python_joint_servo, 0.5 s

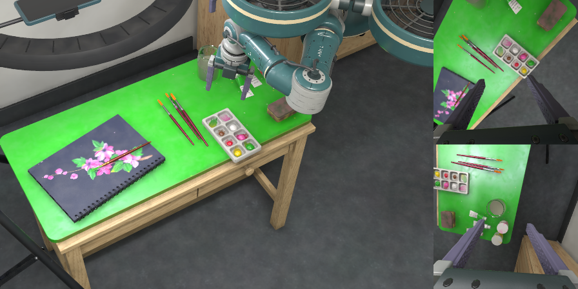R joints 90 15 -75 86 -88 97 22, 350 -9 826, -1 15 -99, 76 -64 -10, 80. L joints 51 97 -45 141 98 -82 135, 217 276 791, 10 -10 -99, -100 0 -10, 80. Torso joints 370. Camera 53 1332 1917, 10 -61 -78, -97 -22 5
right.servo_j([1.570, 0.260, -1.316, 1.500, -1.530, 1.687, 0.379])
right.gripper.move(0.080)
left.servo_j([0.887, 1.702, -0.785, 2.463, 1.706, -1.433, 2.361])
left.gripper.move(0.080)
torso.move(0.370)

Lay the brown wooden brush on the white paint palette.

right.servo_j([1.583, 0.256, -1.309, 1.492, -1.520, 1.698, 0.378])
left.servo_j([0.902, 1.702, -0.770, 2.461, 1.729, -1.453, 2.360])
torso.move(0.323)
